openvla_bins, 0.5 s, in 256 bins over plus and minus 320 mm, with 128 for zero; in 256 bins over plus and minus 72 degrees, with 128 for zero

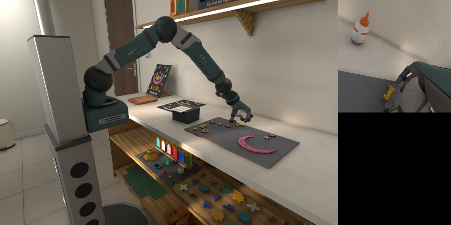R 367 58 929, 1 94 35, 100 -4 8, 25, tips 16 19 107, 16 76 108, 6 43 74. Base. Camera 379, -2 -95 -32

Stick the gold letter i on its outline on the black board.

128 134 131 128 127 128 67 128 128 128 128 128 128 128 128 128 128 128 128
